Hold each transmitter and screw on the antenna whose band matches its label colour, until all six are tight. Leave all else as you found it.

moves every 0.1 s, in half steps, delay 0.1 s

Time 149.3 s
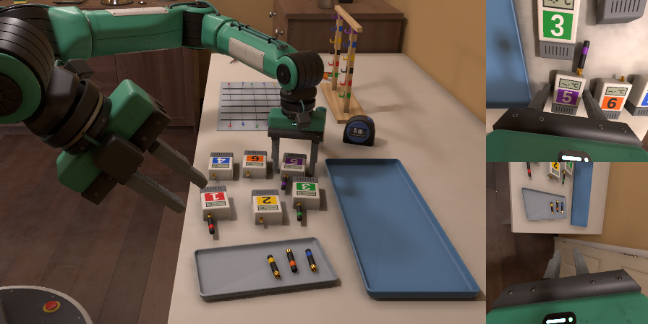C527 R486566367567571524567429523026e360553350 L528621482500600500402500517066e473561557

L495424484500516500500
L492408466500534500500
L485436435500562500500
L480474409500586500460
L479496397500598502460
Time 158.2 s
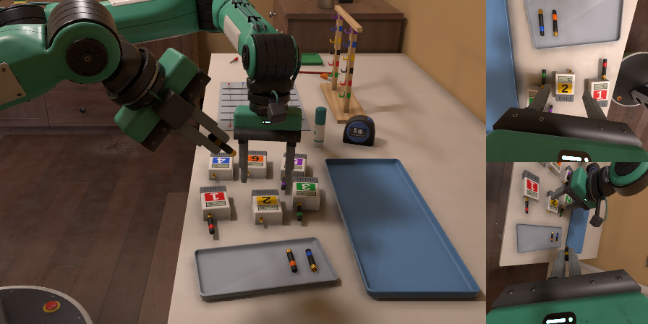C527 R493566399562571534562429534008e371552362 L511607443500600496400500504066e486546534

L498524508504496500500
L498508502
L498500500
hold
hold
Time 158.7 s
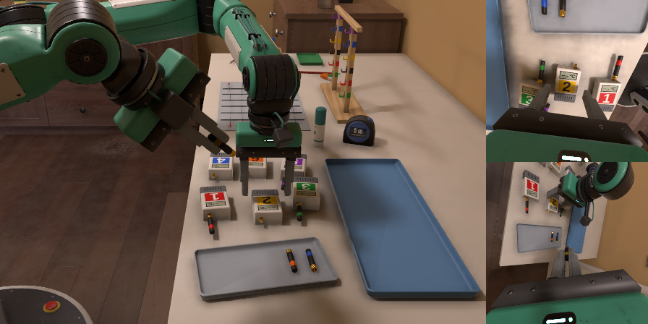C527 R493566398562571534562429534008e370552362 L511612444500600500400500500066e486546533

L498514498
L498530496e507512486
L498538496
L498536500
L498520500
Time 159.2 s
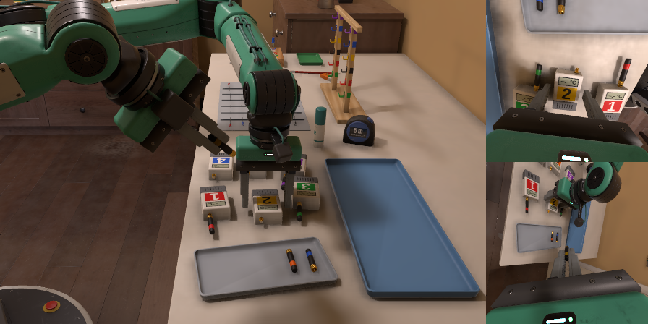C527 R493566398562571534562429534008e370552362 L511619443499600500400499500066e487548532

hold
hold
hold
L498496502500500498460
L498496502500500498460
L498498500500500500460
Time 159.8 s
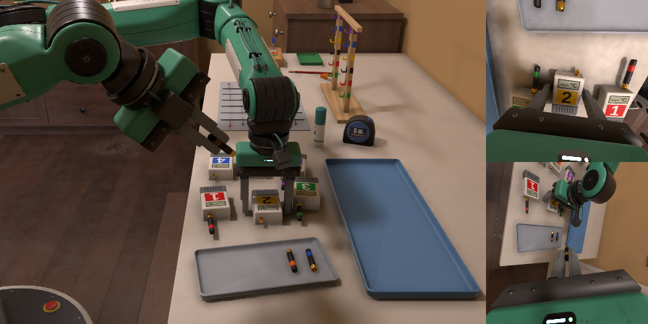C527 R493566398562571534562429534008e370552362 L511621443500600500400500500062e487548532

L498498500500500500490
L498488500500500500490
L496472500500500500490
L498444494496504500500
L499412484490512500500
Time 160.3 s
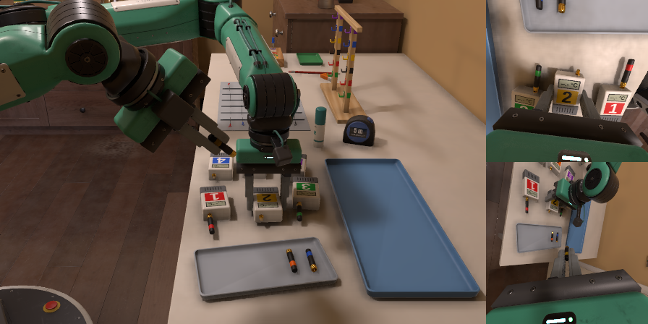C527 R493566398562571534562429534008e370552362 L511619443500600500400500500050e487548532

L500404460480530503500
L499418428464554508500
R498498500 L500440408451568516500e509484470
L498454404449572522500
L494458408451572528500
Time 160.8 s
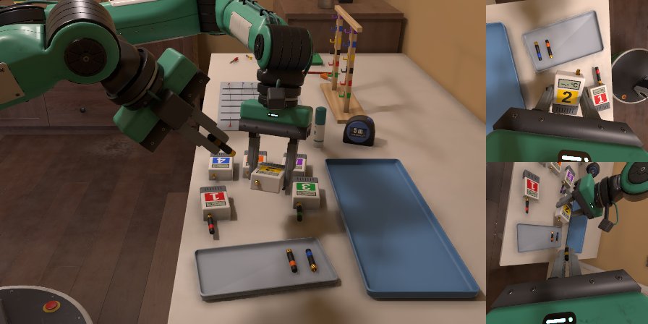C527 R493566398562571534562429534008e371552362 L512598429489596476407498537050e487545530

L492462414456570534500
L490462423464562532500
L487466441477548527500
L482468461485530519500
L479470475494516510500
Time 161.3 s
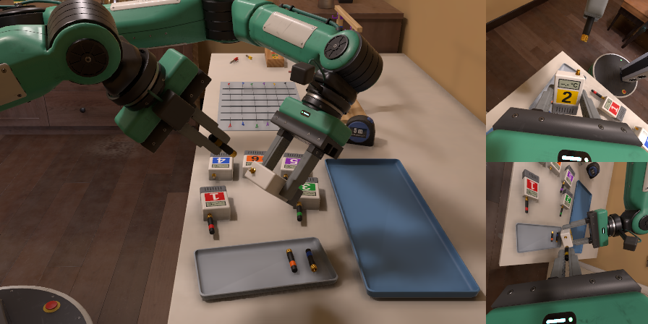C527 R493566398562571534562429534008e371552362 L511587407444575464446499584050e493545507

L483478487498506504500e501492474
hold
L496496502
hold
hold
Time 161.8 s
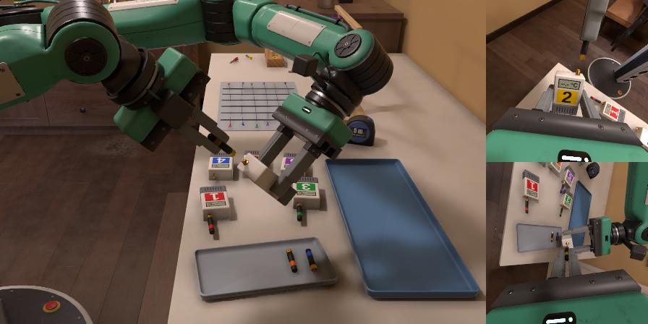C527 R493566398562571534562429534008e370552362 L508583403438571466452500588050e493544502

L490490498
L482484495
L484484495
L488488497
L492492498
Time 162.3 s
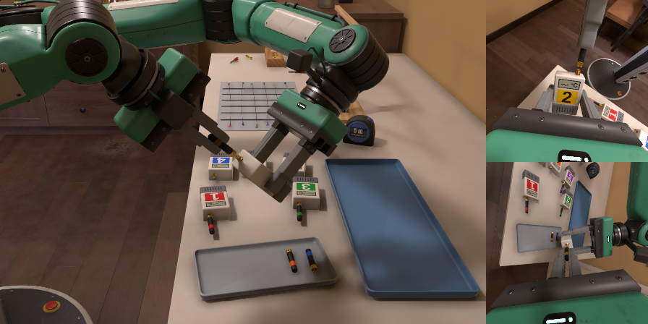C527 R493566398562571534562429534008e371552362 L506581403438571466452500588050e493543502

L494492498
L492492498
R496498500504506502500 L492492500
R496498502529534515500 L494494500500500500500
R498498502555564531500
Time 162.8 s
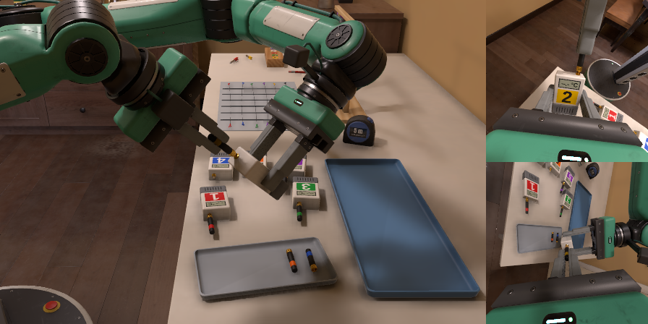C527 R493566398562571534563429532008e371552362 L504580402438571466452500588049e493543502

R498498500566576537500
R498498502568578537500e504506506
R498500502568580537500
R498498502568580537500
R498498502570580537500
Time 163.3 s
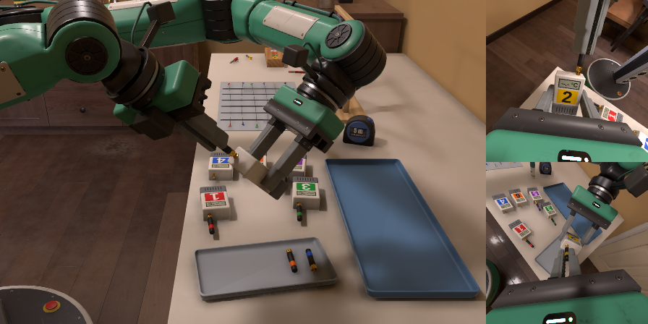C527 R493566398561571534574462445008e371552362 L504580402438571466452500588049e493543502

R498498502570580537500
R498498502568580537500
R498498502568580537500
R498498502568580537500
R500500500568580537500e504508506
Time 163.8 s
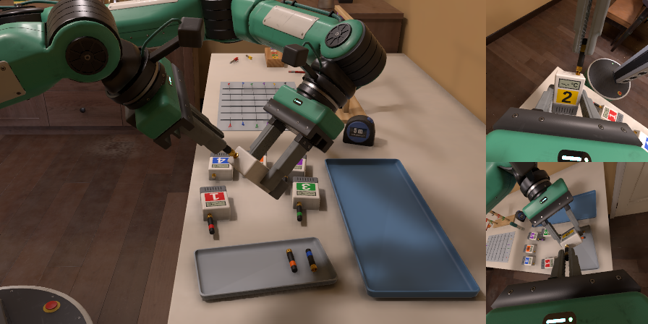C527 R493566398561571535512535407008e371551362 L504580402438571466453500588049e493543502

R500498500568580537500
R498500502568580537500
R498500502566580537500
R498500502566580537500
R498498502568580537500
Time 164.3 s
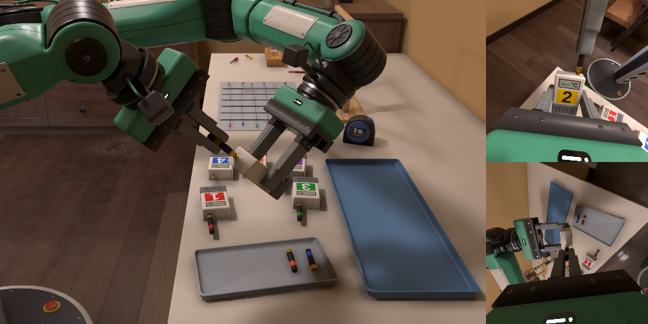C527 R493566398562571534437571467008e371552362 L504580402438571466453500588049e493542502

R498498502568580537500
R498498500568580537500
R498498502570578537500
R498498502570578537500
R500498502564574535500
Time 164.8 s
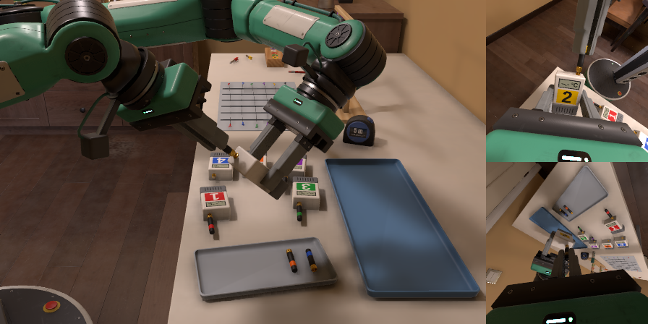C527 R493566398562571534428533561008e370551362 L504580402438571466452500588049e493542502

R500498502539546522500
hold
R498498500502504498500
hold
R498498502498500498500
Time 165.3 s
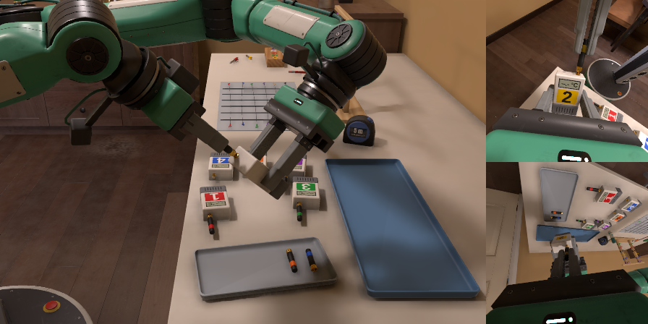C527 R493566398561571535453498588008e370551362 L504580402438571466452500588049e493542502

R498498502498500498510
R500498502498500498508
hold
R496498500
R496498500494494496500
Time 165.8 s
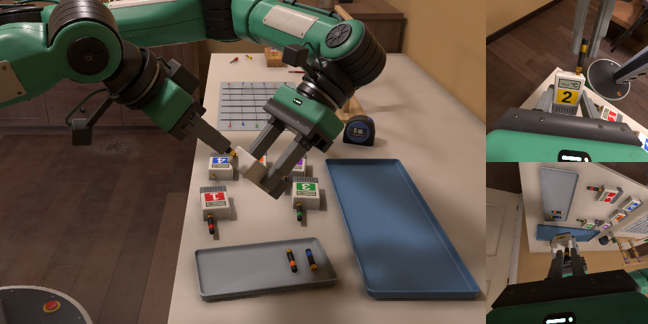C527 R493566399562571534453499588016e371550362 L504580402438571466452500588049e493542502

R496498500469464483500
R496498502441434467500
R496496502430420461500
R496496500428418461500
R496496500428418461500
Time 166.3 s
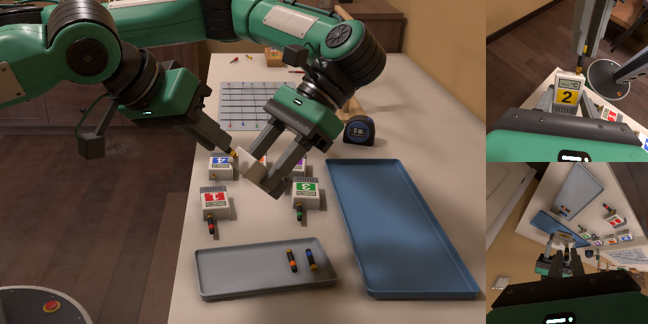C527 R493566399562571534426539554016e370551362 L504580402438571466452500588049e493542502

R498498502428418459500e504510506
R498498502428418459500
R496498500428418459500
R496496500428418459500
R496498500428418461500
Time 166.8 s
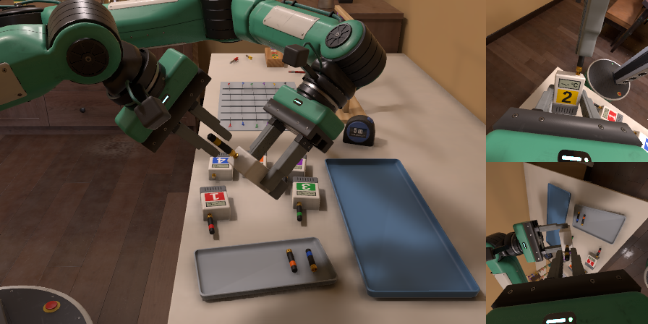C527 R493566399562571534445570455016e371552362 L504580402438571466452500588049e493542502

R496498502426418461500
R496496502426418459500
R496496500428418459500
R496498500428418461500
R498498500428418461500
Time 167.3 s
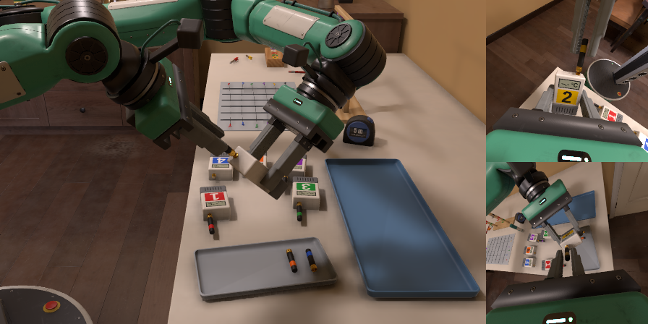C527 R493566399562571534527521406016e370552362 L504580402438571466452500588049e493542502

R498498502428418461500
R496498502428418459500
R496498502428416459500
R496496500428418461500
R496496500428418461500
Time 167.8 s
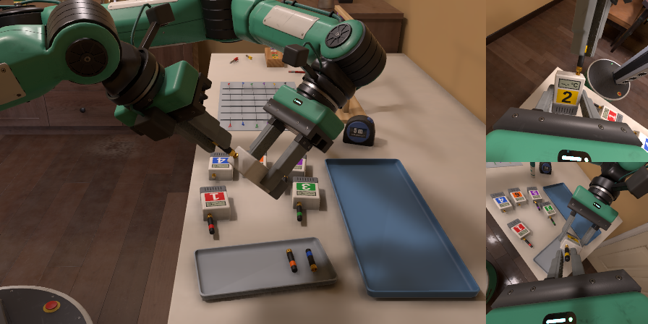C527 R493566399562571534578449464016e371552362 L504580402438571466452500588049e493542502

R496498502428418461500
R496498502428418461500
R496498500428418459500
R498498500432422461484
R498498500457452476500
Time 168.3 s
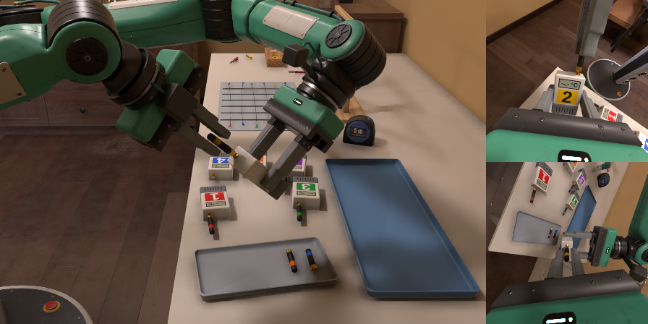C527 R493566399562571534541434563016e370552362 L504580402438571466452500588049e493542502

hold
hold
R496498502504506504500
R496498502531536517500
R496498502559566533500
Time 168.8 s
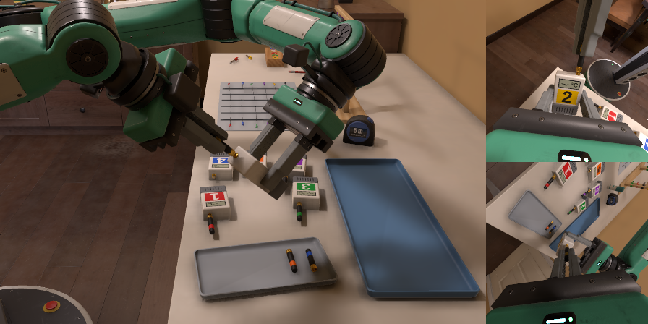C527 R493566399562571534521443580008e371552362 L504580402438571466452500588049e493542502

R496498500570578539500
R496496502572582539500e504510506
R496496502572582539500
R496498502572582539500
R496498502572584539500
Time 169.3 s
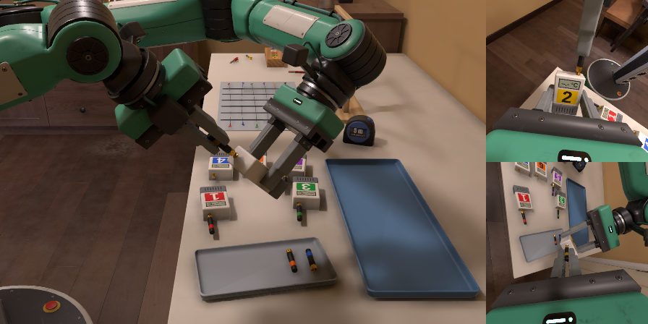C527 R493566399562571534576435499008e371552363 L504580402438571466452500588049e493542502

R498496502572582537500
R498496500572582537500
R498496500574584537500
R496496500572584537500
R496496500572584537500
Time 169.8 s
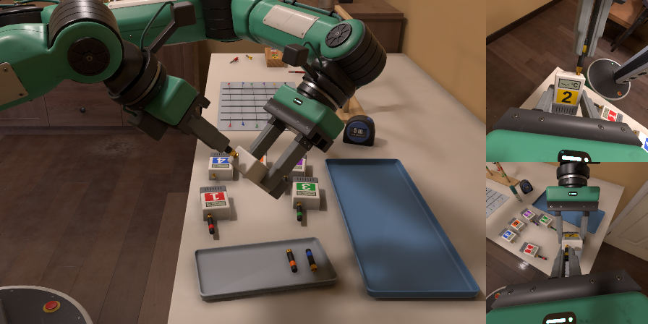C527 R493566399561571534552496415008e371552363 L504580402438571466452500588049e493542502

R498496500572584539500
R498498500572582539500
R498498500570582537500
R496498500570584539500
R496496500572584539500
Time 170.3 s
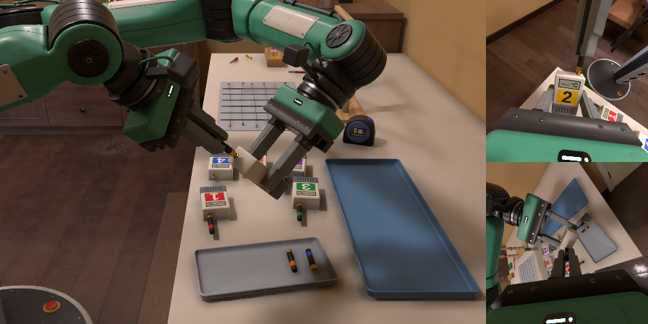C527 R493566399562571535470562428008e371552362 L504580402438571466452500588049e493542502

R498496500572584539500
R498498500570582539500
R496498500570584539500
R496498500572584539500
R496496500572584539500
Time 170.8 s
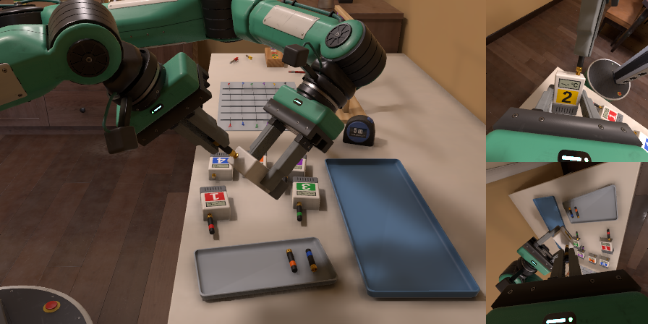C527 R493566399562571534421558522008e371551362 L504580402438571466452500588049e493542502

R498496500572582539500
R498496500566576537510
R498498500541548522508
R496498502514518507500
hold
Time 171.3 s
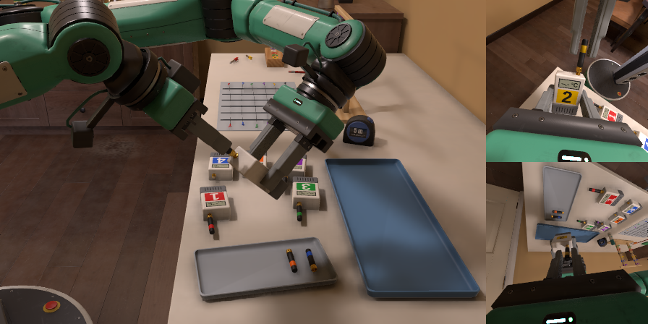C527 R493566398562571534452500588017e371551362 L504580402438571466452500588049e493542502

R496496500494494496500
R496498500469464483500
R496498502441434467500
R498498502430420461500
R498496500428418459500
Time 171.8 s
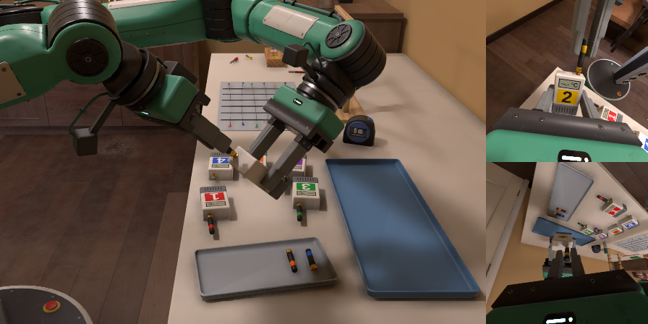C527 R493566399562571534433525570016e370551362 L504580402438571466452500588049e493542502

R496496502428418459500
R496498502426418461500e506510508
R496498500426418461500
R496498500428418459500
R496498500428418459500
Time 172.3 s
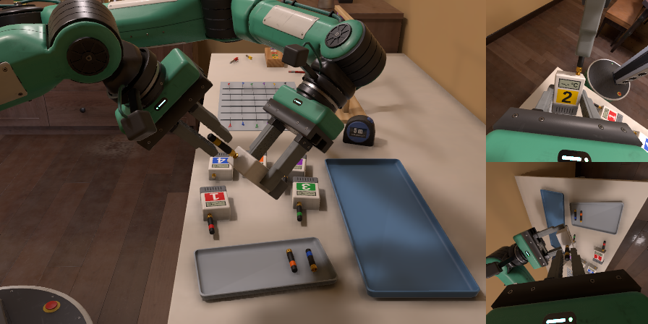C527 R493566399562571534434570474016e371552362 L504580402438571466452500588049e493542502

R496498502428418461500
R498498502428418461500
R498498502428418461500
R496498500428418459500
R496496500428418459500
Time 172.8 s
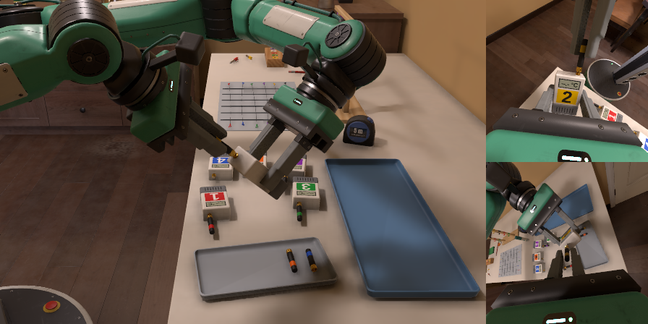C527 R493566399562571534509536407016e371552362 L504580402438571466452500588049e493542502

R496496500428418461500
R496498502428418461500
R496498502428416459500
R496498500426416459500
R496498500426418459500
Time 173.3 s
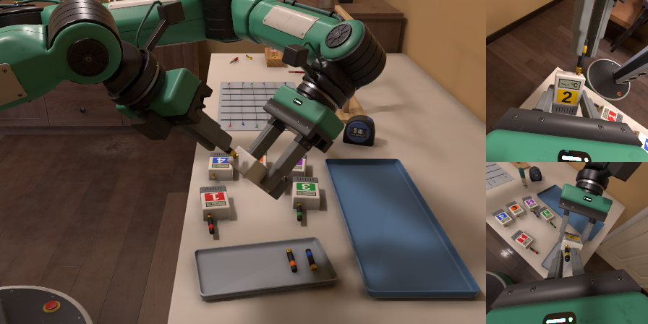C527 R493566399562571534574461446016e371552362 L504580402438571466452500588049e493542502

R496496502428418461500
R498496502428418461500
R498498502428418461500
R496498500428418461500
R496498500434424463500
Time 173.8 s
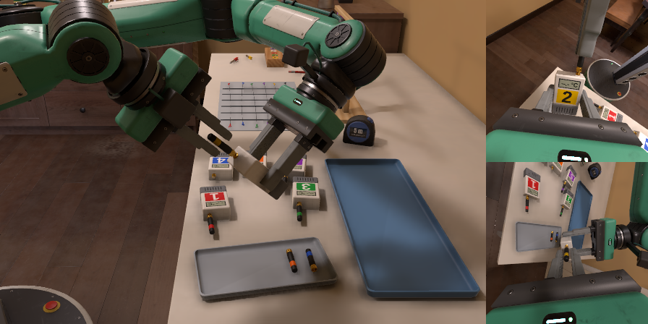C527 R493566399562571534555430546016e371552362 L504580402438571466452500588049e493542502

R496498500459452476500
R496498502484484491500
hold
hold
R496496500502500500484
